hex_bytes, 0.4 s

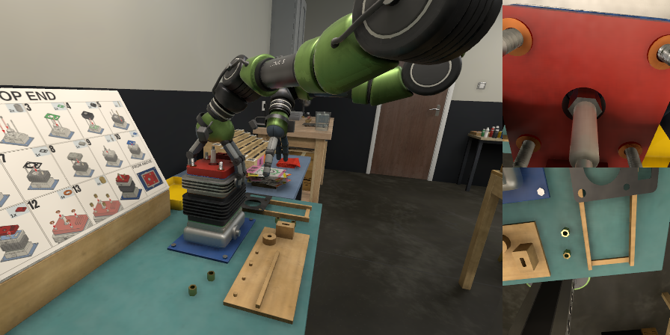R 75 201 725, 0 100 0, 33 0 94, 126, tips 0 -93 134, 12 92 135, -12 90 137. L -80 198 603, 0 100 -1, -95 0 30, 105, tips 0 60 145, 12 -62 147, -12 -62 147. Base. Camera 354, 1 27 96, 100 -4 0

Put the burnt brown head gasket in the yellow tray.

8008008008008008000108008678478007A384B8007AC83A801807708800800800486800800800800800800800800800800800800
